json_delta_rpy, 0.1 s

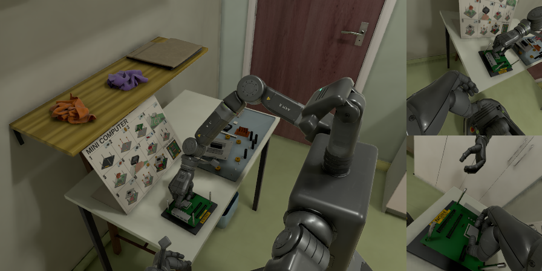R 470 30 29, -10 13 -99, 3 99 13, 12, tips 18 28 107, 18 64 108, 7 45 63, -10 43 56, -22 42 51. L 332 255 94, -42 -66 -62, -90 23 37, 20, tips 15 -29 124, 21 -64 125, 4 -64 125, -12 -65 122, -27 -67 109. Base. Camera 43 653 990, 37 -67 -64, -87 -49 0

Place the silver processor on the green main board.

{"right": {"rotation": {"roll": -0.1, "pitch": 0.0, "yaw": -0.2}, "grip": 0.11, "thumb": {"thumb_x": 0.3, "thumb_y": -2.5, "thumb_z": 1.0}, "index": {"index_x": -0.5, "index_y": 3.5, "index_z": 1.5}}}
